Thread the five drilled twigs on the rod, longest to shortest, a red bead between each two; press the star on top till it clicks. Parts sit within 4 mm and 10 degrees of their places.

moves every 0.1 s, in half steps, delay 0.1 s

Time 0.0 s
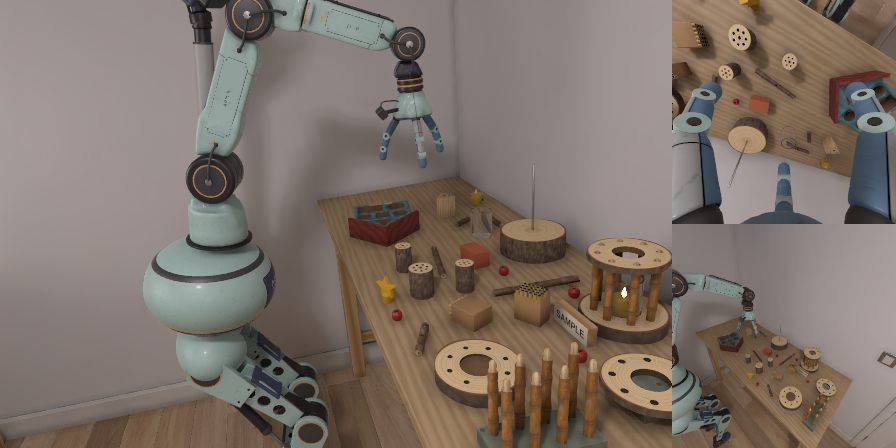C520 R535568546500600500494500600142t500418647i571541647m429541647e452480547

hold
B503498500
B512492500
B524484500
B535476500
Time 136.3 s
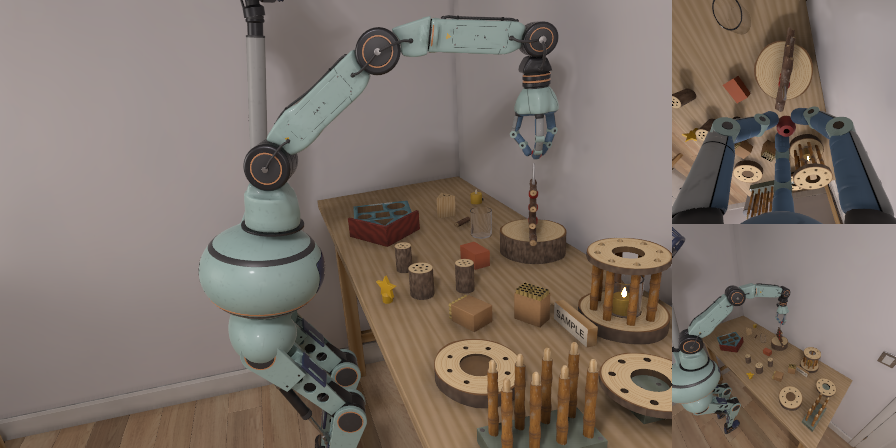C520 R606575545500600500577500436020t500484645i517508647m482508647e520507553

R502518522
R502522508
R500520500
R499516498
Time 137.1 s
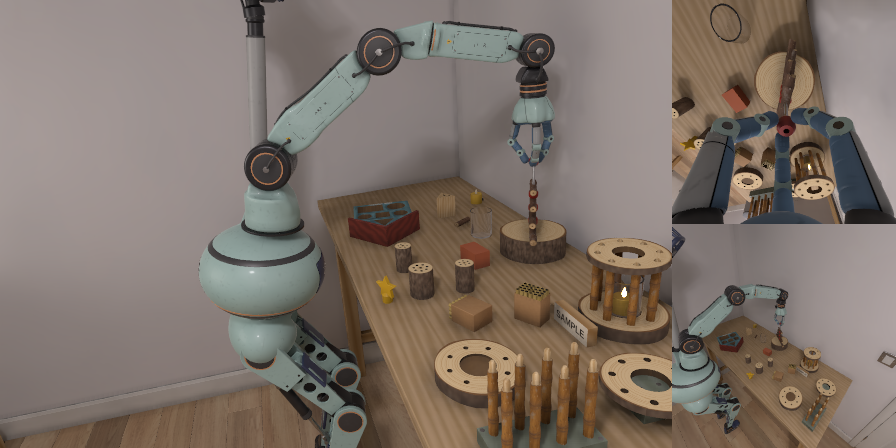C520 R607580549500600500577500436020t500484645i517508647m482508647e520507555

hold
R500510500
R500524500
R500540500
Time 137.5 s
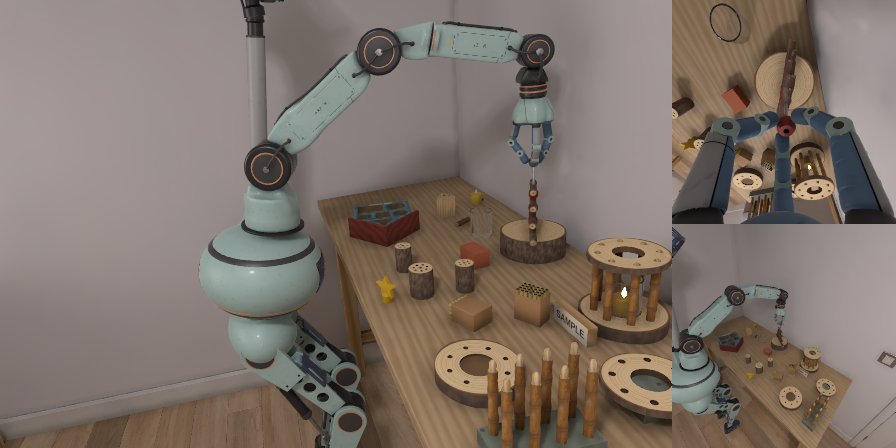C520 R607582549500600500577500436020t500484645i517508647m482508647e521508555

R500548500
R500538500
R500524500
R500512500
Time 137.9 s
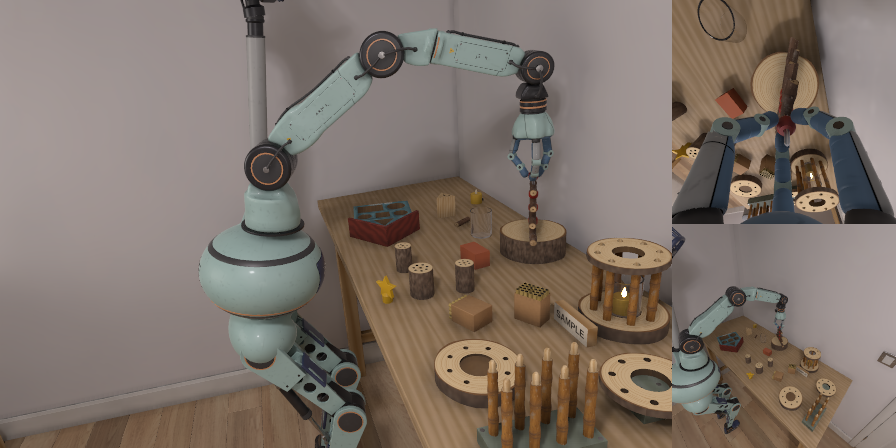C520 R607591549500600500577500436020t500484645i517508647m482508647e522509554

hold
hold
hold
Rt500499500i495499498m505500498
Rt500495501i500502499m501502499
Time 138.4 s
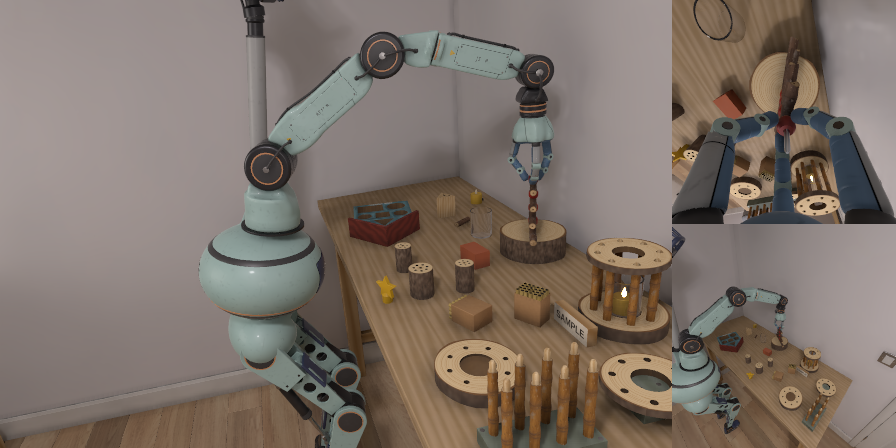C520 R607592549500600500577500436020t500484645i517508647m482508647e522509554

Rt500490502i505505500m496505500
Rt500490501i506506500m494505500
Ri506505500m494504500
Ri503502500m497502500
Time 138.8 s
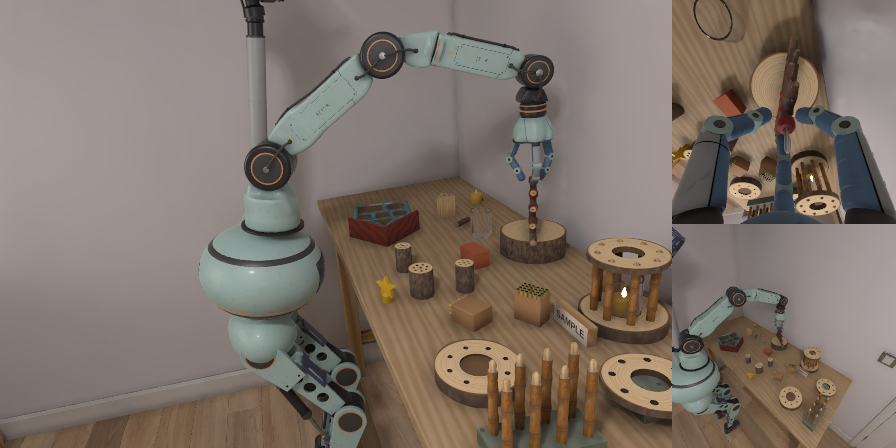C520 R607591549500600500577500436037t500473647i523513647m477513646e522509554

hold
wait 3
R500488500
R500472500
R500448500
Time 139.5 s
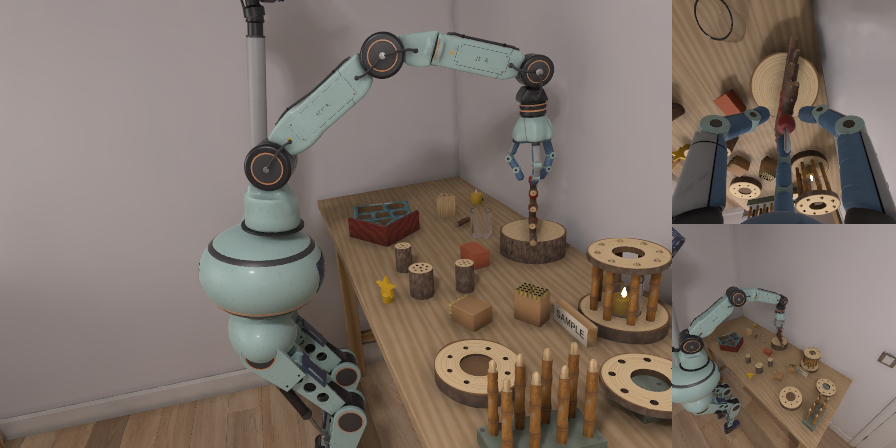C520 R607590549500600500577500436039t500473647i524514647m476513646e521509554

R497432503
R488444522500502500500
R478472544501504502500
R469512564501506502500
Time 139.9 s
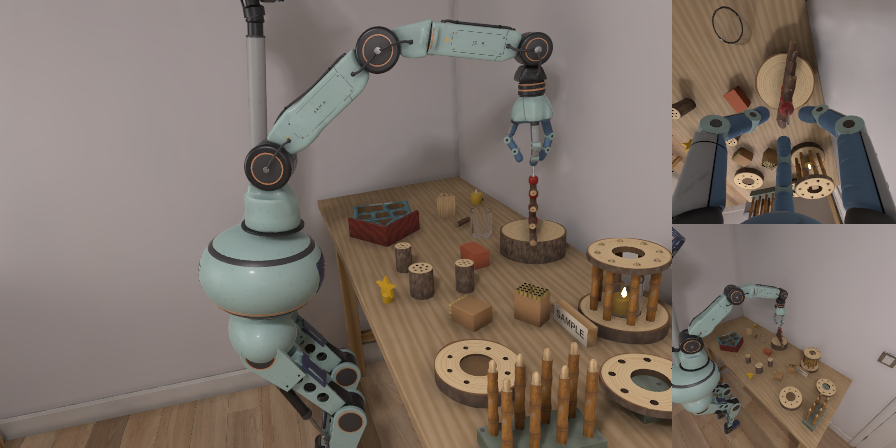C520 R605578552501600500576500436039t500473647i524514647m476513646e518504557

R463544573500508500500
R461558578500508500500
R460560577500508500500
R460560577500508500500
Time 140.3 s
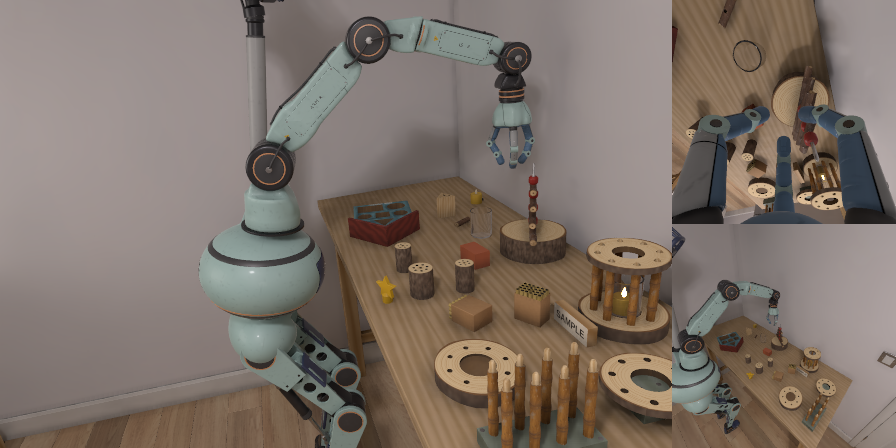C520 R597587568500600500573499431039t500473647i524514647m476513646e513499564

R462558576500508500500
R462558576502506501500
R462558576502506501500
R462558576500508500500
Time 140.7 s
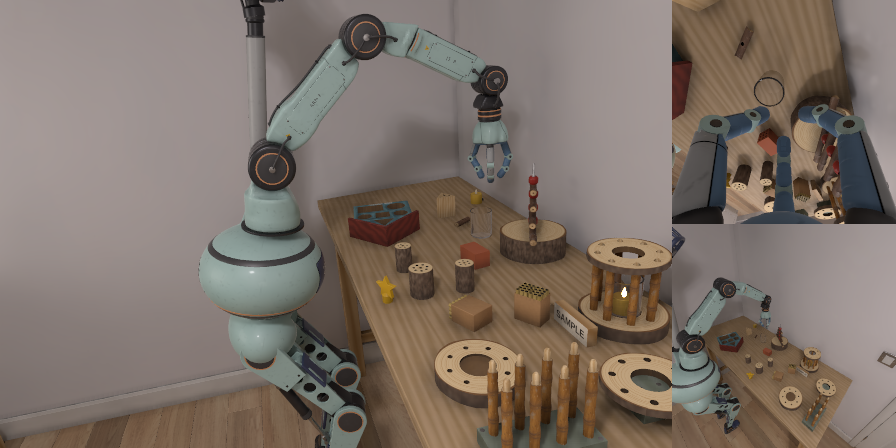C520 R588600584500600500569500428039t500473647i524514647m476513646e512499570

R462560576500508500500
R463564572502508499500
R467570564502508499500
R476576547
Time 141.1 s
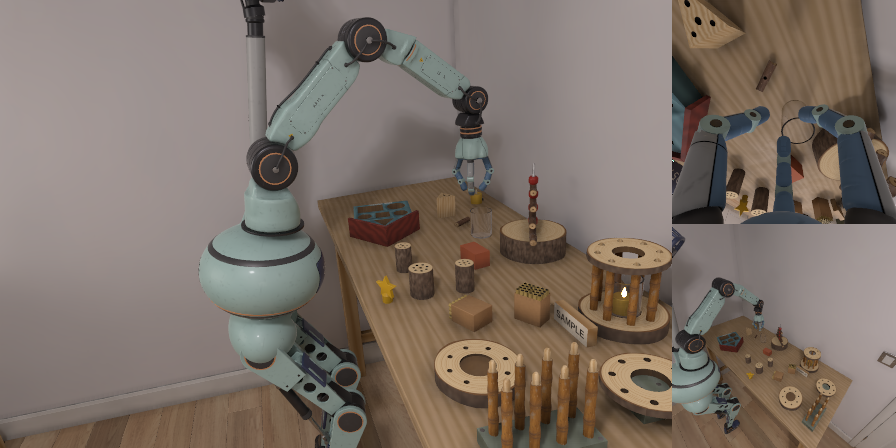C520 R580614600500600500564500423039t500473647i524514647m476513646e513502578

R487574527
R495556510
R499534502500500500500
R499516498
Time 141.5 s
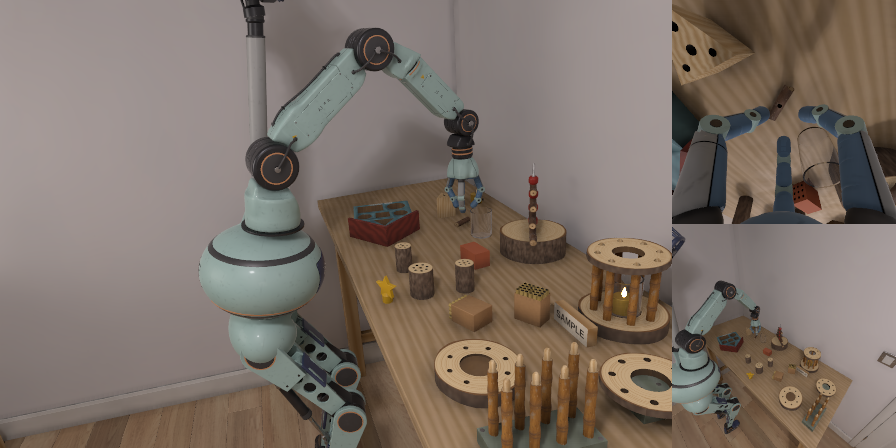C520 R578628606500600500563500423039t500473647i524514647m476513646e517507581

R500506500
hold
hold
hold
R496506499500498500500
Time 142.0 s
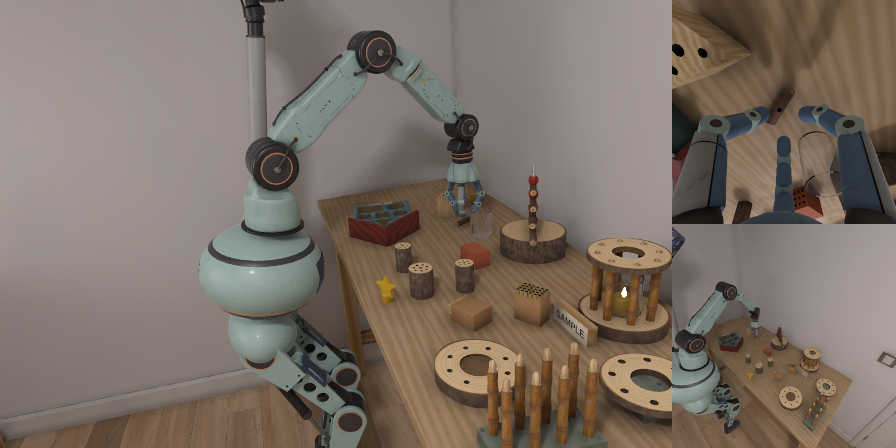C520 R577629606500600500563500423039t500473647i524514647m476513646e518508581

R493516498500496500500
R493528498
R496536499
R498532501
